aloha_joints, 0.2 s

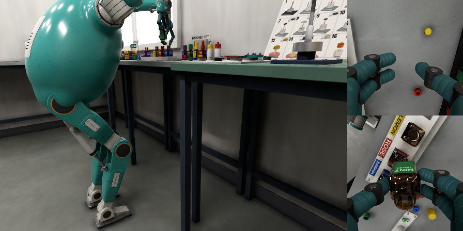R joints 153 57 -96 108 125 -83 44, 414 -53 1019, 0 -1 -100, 83 56 0, 31, tips 0 -25 145, 12 23 146, -12 24 146. L joints 138 57 -97 83 -64 87 53, 563 126 974, 0 0 -100, 100 0 0, 24, tips 0 21 146, 12 -20 146, -12 -20 146. Torso joints 371. Base. Camera -270 -1100 883, 56 78 -28, 81 -58 -2
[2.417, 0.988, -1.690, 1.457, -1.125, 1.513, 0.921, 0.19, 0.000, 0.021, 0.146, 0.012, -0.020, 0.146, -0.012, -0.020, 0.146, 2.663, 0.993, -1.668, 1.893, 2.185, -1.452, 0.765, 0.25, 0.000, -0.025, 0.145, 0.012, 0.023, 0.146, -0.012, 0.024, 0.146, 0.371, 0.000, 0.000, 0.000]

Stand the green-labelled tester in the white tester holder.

[2.389, 0.996, -1.699, 1.351, -1.142, 1.533, 0.808, 0.19, 0.000, 0.021, 0.146, 0.012, -0.020, 0.146, -0.012, -0.020, 0.146, 2.649, 0.851, -1.628, 1.815, 2.188, -1.432, 0.983, 0.13, 0.000, -0.011, 0.141, 0.012, 0.013, 0.143, -0.012, 0.014, 0.143, 0.371, 0.000, 0.000, 0.000]
